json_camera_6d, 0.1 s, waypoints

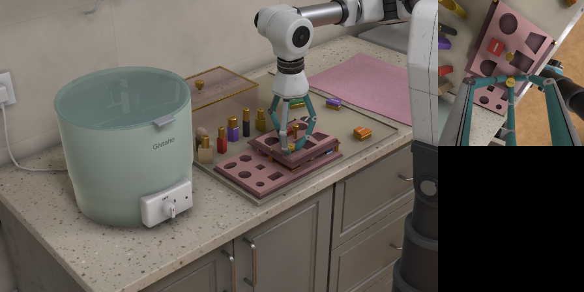R 169 2 1569, 5 85 52, 63 37 -68, 21, tips 0 -18 199, 14 8 199, -14 8 199. Base. Camera 879, -4 -86 -51
{"arm": {"position": [0.169, 0.002, 1.569], "rotation": [0.772, -0.362, 0.523, 0.634, 0.374, -0.677], "gripper": 0.021, "thumb": [0.000, -0.018, 0.199], "index": [0.014, 0.008, 0.199], "middle": [-0.014, 0.008, 0.199]}, "base": [0.000, 0.000, 0.000]}

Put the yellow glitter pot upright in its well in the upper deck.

{"arm": {"position": [0.168, 0.002, 1.569], "rotation": [0.772, -0.363, 0.522, 0.634, 0.373, -0.678], "gripper": 0.024, "thumb": [0.000, -0.019, 0.199], "index": [0.016, 0.009, 0.199], "middle": [-0.014, 0.009, 0.199]}, "base": [0.000, 0.000, 0.000]}
